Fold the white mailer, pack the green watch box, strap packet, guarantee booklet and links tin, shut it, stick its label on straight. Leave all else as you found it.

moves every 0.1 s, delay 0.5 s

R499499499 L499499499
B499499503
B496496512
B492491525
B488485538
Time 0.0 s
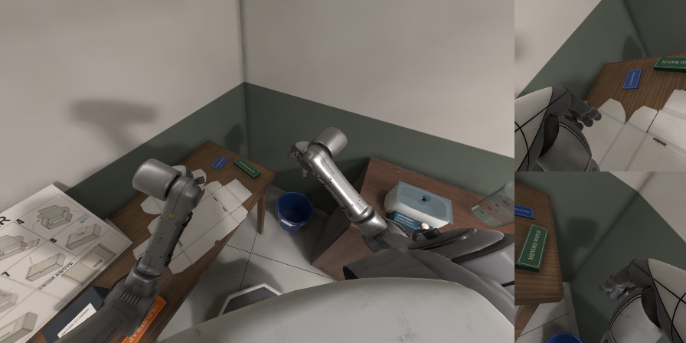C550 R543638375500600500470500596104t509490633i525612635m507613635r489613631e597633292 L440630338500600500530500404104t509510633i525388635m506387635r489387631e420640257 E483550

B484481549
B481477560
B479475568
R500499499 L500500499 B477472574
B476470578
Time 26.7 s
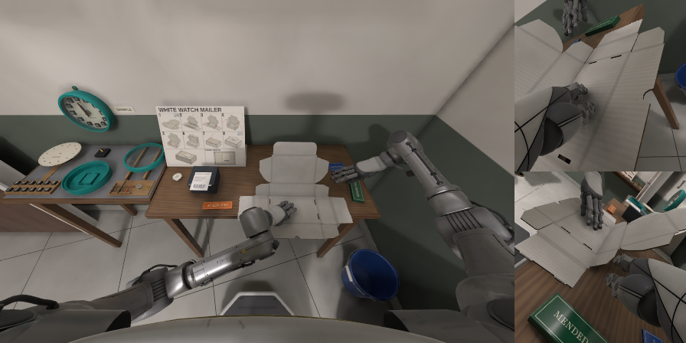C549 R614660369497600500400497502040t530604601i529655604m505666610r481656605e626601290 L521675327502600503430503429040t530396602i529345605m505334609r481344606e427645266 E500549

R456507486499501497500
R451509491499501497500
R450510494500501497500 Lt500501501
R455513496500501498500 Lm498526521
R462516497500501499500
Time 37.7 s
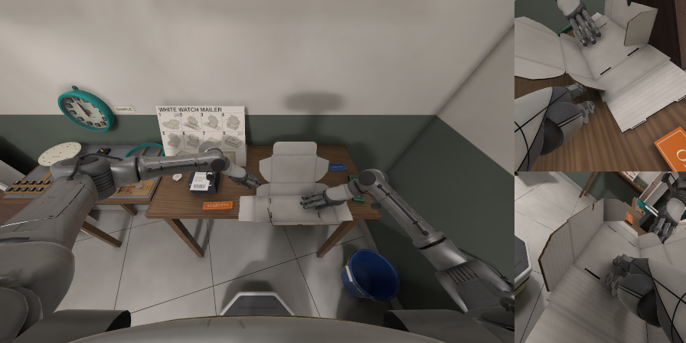C549 R579675347496600501400496504040t530604601i529655604m506666610r481656605e625619264 L478667367489599499401489493039t531395601i529345604m505335610r481347610e395585317 E500549

L529501483500497498500m502499499e512518499
Rt500501500 L529503489500497499500m502499499e517519501
Rm505476520 L528505495500498500500
Rt500500501 L523506500500498500500m501498499
Rm505476520 L516506502m500499499r500496495
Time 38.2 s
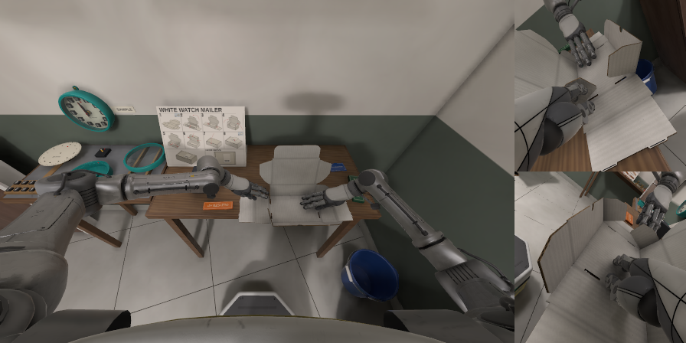C549 R579676347496600501400496504040t530604601i529655604m506665610r481656605e625620265 L486666351499600500401499487038t531395601i529345605m503336612r481347610e387591309 E500549

L507502502r500496494
L498498500m499499498r500496494
L486490498m499498498r499496493
Rm505476521 L477483495r499496493
L470479491500499500500m500497497r499496493
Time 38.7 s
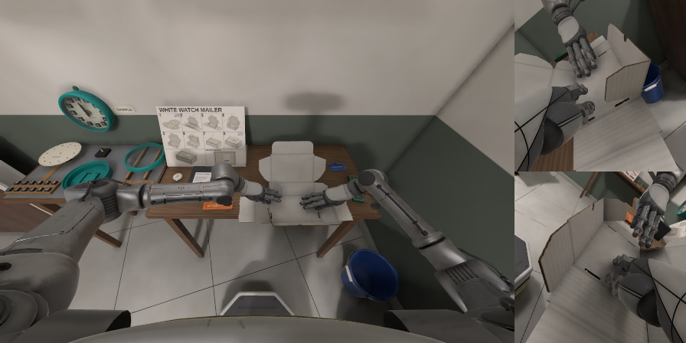C549 R579676347496600501400496503039t530605601i529655604m505666610r481656605e625620265 L499668348500600500402500482039t531395601i529345605m505334610r481347610e395600310 E500549

L467478486500496500500m500498497r499500498
Rm504476521 L471482478500490501500
L477489468499484501500r500499498
Rm504476520 L485498459499479501500m500498498r500501500
Rm504477520 L492504454499476501500m500498498r500496495
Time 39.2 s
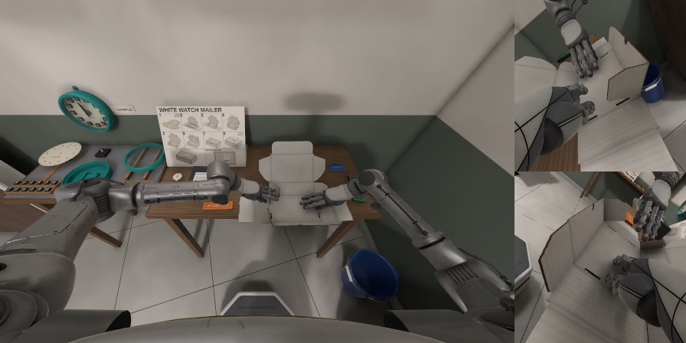C549 R579676347496600501400496503040t530605601i529655604m505666610r481656605e625620265 L492663346500600500402500481039t531395601i529345605m504334610r481345607e389596308 E500549

L499509451499474501500
L503512450498473502500m500498498
Rm505478519 L504514449498472502500
L505514449499473502500
Rm505478519 L505513452499475502500m500501500r500501500
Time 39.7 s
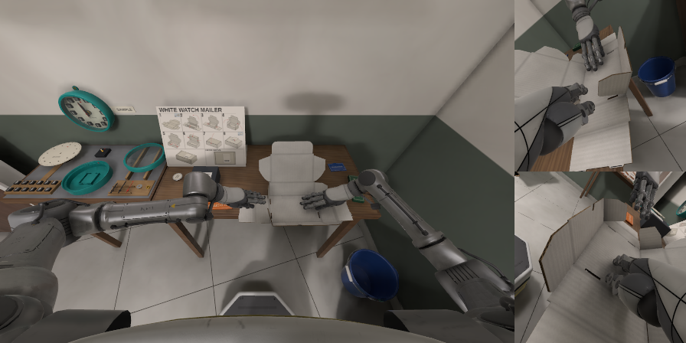C549 R579676347495600501400495503040t530605601i529655604m505665611r481656605e625620265 L482658330500600499412499453039t531395601i529345605m504334610r481349612e377604289 E500549

L504511458499478502500
L503508469499484502500m500502501r500497496e521522465
L503506480499490501500e514513479
Rm505478518 L502504490499495501500m500500501e508507491
Le504503497
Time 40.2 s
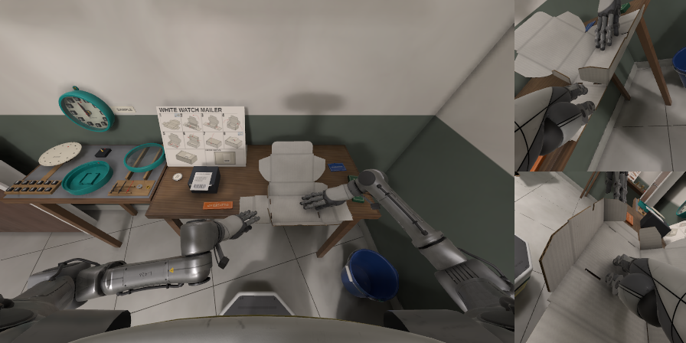C549 R579676348496600501400496503040t530605601i529655604m504666610r481656605e625620266 L483664305499600496443496418040t531395601i529345605m504333609r481347610e386630260 E500549

L500500499
Rt500499501 L500500499500500500500
hold
Rm505477519
L501509499499499500500
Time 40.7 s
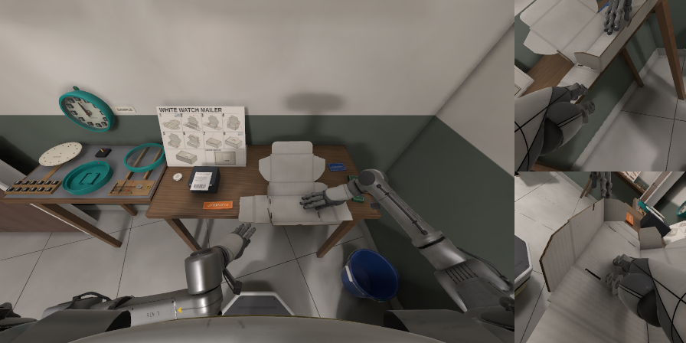C549 R579676348496600501400495503040t530605601i529655604m504666610r481656605e625620266 L484667296498600495459495409039t531395601i529345605m504334610r482347610e392636250 E500549

Rm505477520 L503520498498497501500
Rm505476520 L503524500498496501500
L503520505499497501500e505504501
Rm505477520 L502512511499498500500e503501509
L501505516
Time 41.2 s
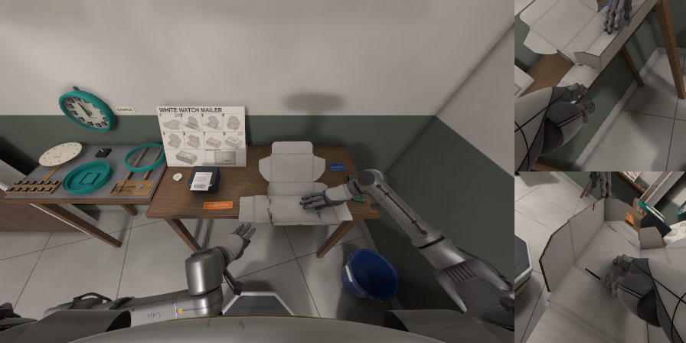C549 R579676348496600501400496503040t530605601i529655604m505666610r481656605e625620266 L484668295498600495459494409039t531395601i529345605m504334610r482347610e393636249 E500549

L500498516500499500500
L500493514
L498488511501501500500
L496486509501503499500m500499498
L491485509503507499500m499499498
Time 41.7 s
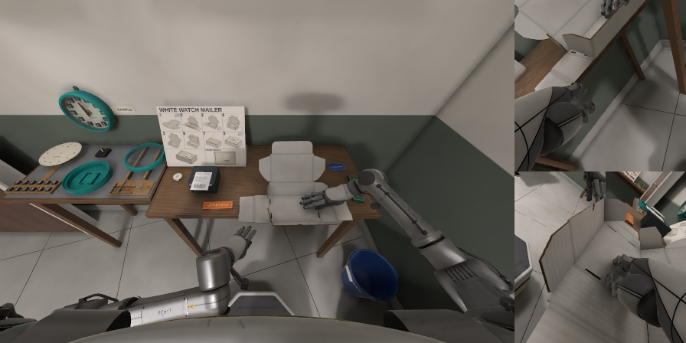C549 R579676348496600501400496503040t530605601i529655604m505666610r481656605e625620266 L485677299497600492464491407039t531395601i529345605m504334610r482347610e395638250 E500549

Rm506476521 L487485511504511498500
L483486513505515497500m498496495
L481486514505519496500m498495494e457463516
L481485515506523495500m497494493
L483484516506524495500
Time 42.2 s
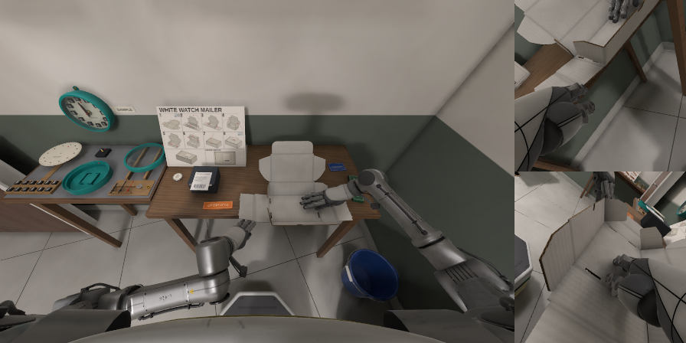C549 R579676348496600501400496503040t530605601i529655604m504666610r481656605e625620266 L484671305497600493459493409037t531395601i529345605m506338614r482347610e393635255 E500549

L488483516505524494500m497495495
Rm507476520 L493483517504524493500
L499484518504524493500
Rm508476520 L505485517504522493500m500498497
Rt500499501m508476520 L512487515503519493500m501497496
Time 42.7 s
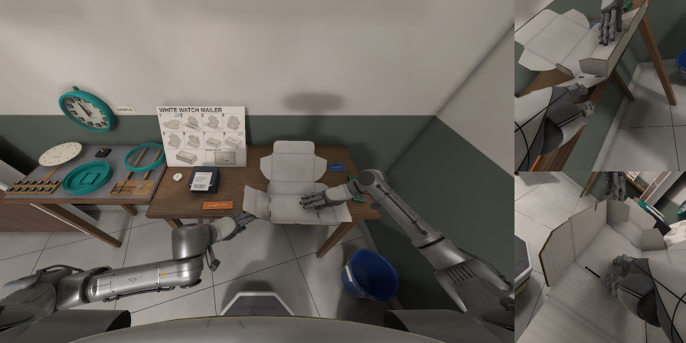C549 R579676348496600501400496504040t530605601i529655604m504666610r481656605e625620266 L476666311502600502433502426038t531395601i529345605m506336611r482347610e377622261 E500549

L517489513502515494500m502498497
L522492510501510496500m502499499
L526494506501506497500m502500500
L526497502m502501501
L523499500
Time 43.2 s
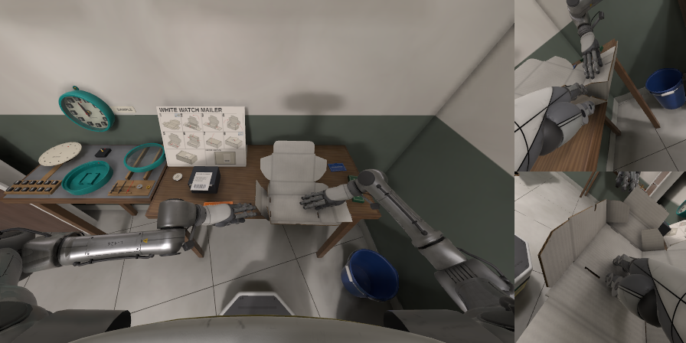C549 R579676347496600501400496504040t530604601i529655604m504666610r481656605e625620265 L477657321515599506409516463040t531395601i529345605m502333608r482347610e365597278 E500549

L513500499500501500500
L502501499
L486500498500499500500m501500501
Rm508475520 L472499496500497501500m501501501
L463497495499495503500
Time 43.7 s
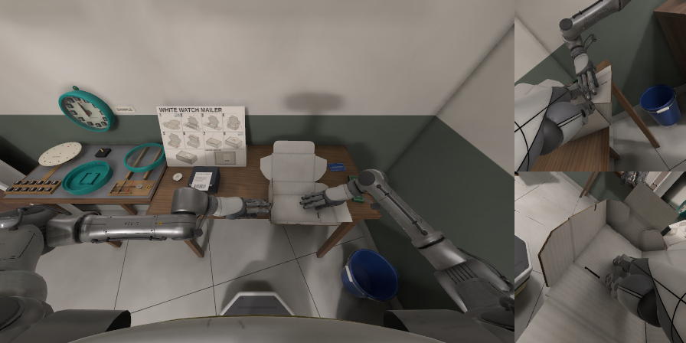C549 R579676347496600501400496504040t530604601i529655604m504666610r481656605e625620265 L487655324520598506406521473040t531395601i529345605m504333608r482347610e371596288 E500549

Rm509475520 L461494495499493504500
L468489499498494505500
Rm509476520 L477483505498497506500
Rt500501500 L490476515498501506500m499500500
L500471522498506505500
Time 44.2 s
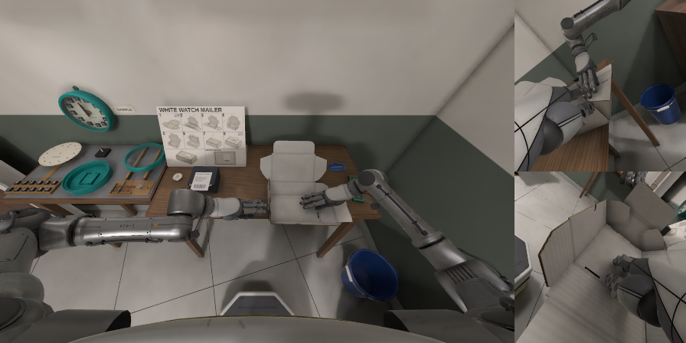C549 R579676347496600501400496504040t530604601i529655604m504666610r481656605e625620265 L482655323519598506407520471039t531395601i529345605m505334610r482347610e369596286 E500549

L506469525498509505500
Rt500499501 L508470525499509504500
Rt500499500 L507476519499507503500e513466529
L505485512499505502500e509477519
L503492506e505488510
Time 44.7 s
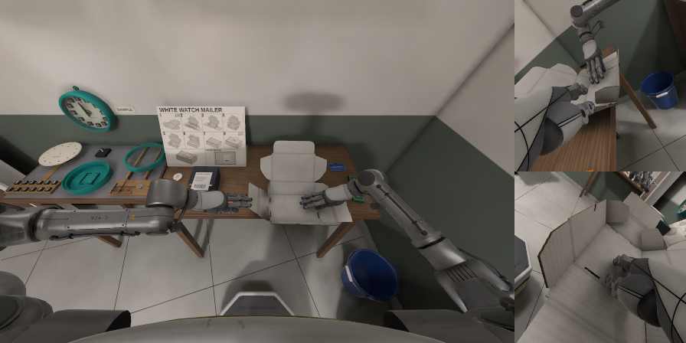C549 R579676348496600501400496504040t530605601i529655604m504666610r481656605e625620265 L469647326510599504407511466039t531395601i529345605m505335610r482347610e361582283 E500549

Le502496504
Rt500501500
hold
hold
hold
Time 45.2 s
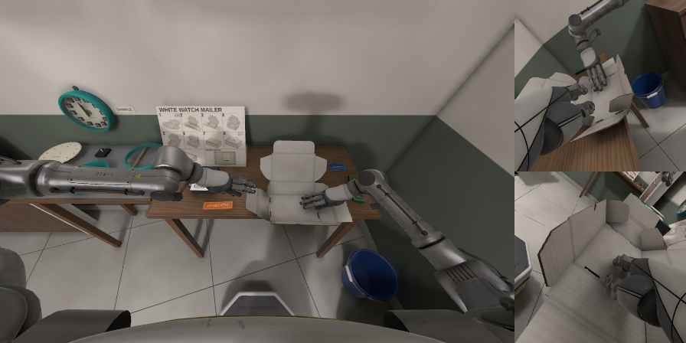C549 R579676347496600501400496504040t530604601i529655604m505666610r481656605e625620265 L472635336505600501403505478039t531395601i529345605m505335610r482347610e366563299 E500549

hold
L501500500
Rm508475521
L501500499
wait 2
Lt500501502i500501501r500499499
Lt496517516i499508509m500505505r500499498
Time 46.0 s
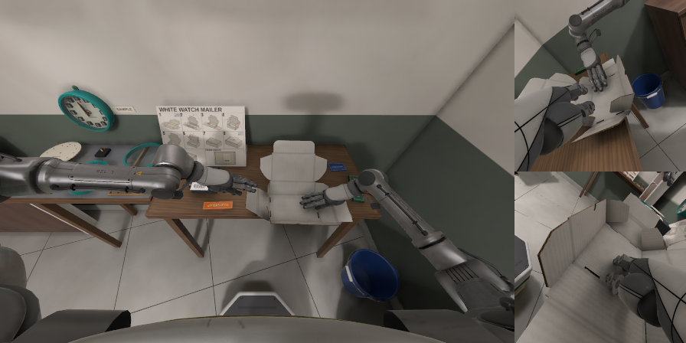C549 R579676347496600501400496504040t531605601i529655604m505666610r481656605e625620265 L472635336505600501403505478039t531395601i529345605m505335610r482347610e367563299 E500549

Lt489551533i498519518m501519516r501505504
Rm508474521 Lt483587533i496534525m502534521r504521514
Lt482598517i497534521m502538518r506529517
Lm501532510r505531514
Li499511505m500520504r503519507
Lt498513497r501510503
hold
L508500501t500499500i500503501m500504500r500504500
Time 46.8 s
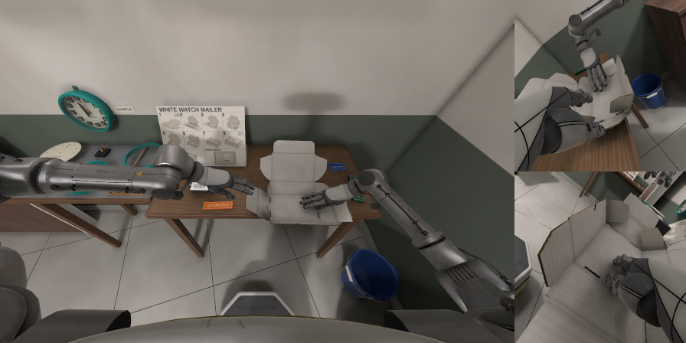C549 R579676347496600501400496504040t531605601i529655604m505666610r481656605e625620265 L472635336505600501403505478064t521438631i527363622m505353625r483355617e367563299 E500549

L528501505500501500500
L545502508500502501500t501496500
L553502509500502501500t500497500r500503500
L554502509500502501500t500487503i500506502m500504501r500505500
L552502508501502501500t500497500i500501500m500503500r500502500
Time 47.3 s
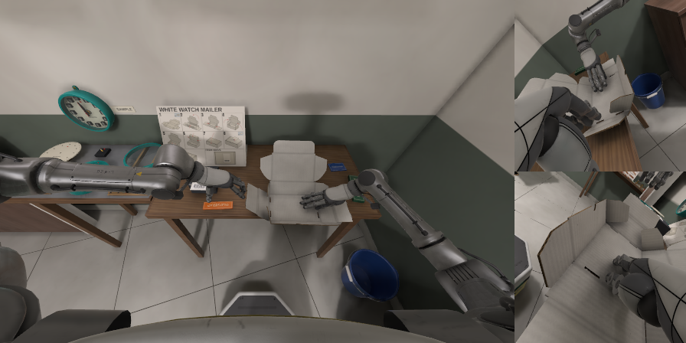C549 R579676347496600501400496504039t531605601i529655604m505666610r481656605e625620265 L472635336505600501403505478104t509510633i525387635m506387635r488386632e367563300 E500549

L551502508501502501500t501497500i500503500m500506500r500503500
L552502508501502500500t500502499i500501499m500505500r500504500
Rm508475521 L551504508500502500500t500498499i500503499m500505500e548508523
L546509507500502500500i500503499m500505500r500505500
L539516506501502500500t501497500i500504500m500505500r500505500
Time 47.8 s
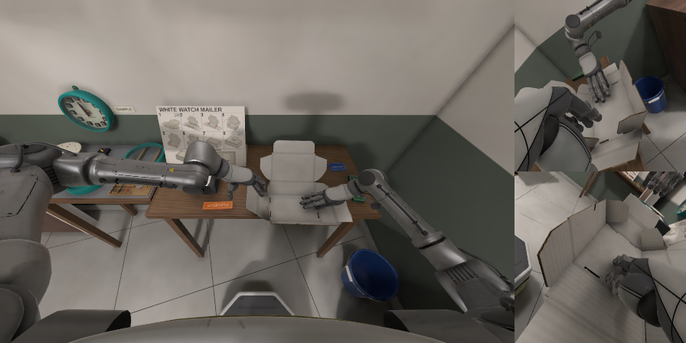C549 R579676347496600501400496504039t531605601i529655604m505666610r481656605e625620265 L493636340504600500402504481097t510504634i525390636m506390635r488392631e383572314 E500549

L530527504501501500500t501497500i500506500m500504500r500505500
Rt500499501 L521536502t501495500i500506500m500505500r500505500
Rm508473522 L513543500i500505500r500504500
L508543499t501496500i500505500m500504500r500504500
L505539499t500489500i500507500m500504500
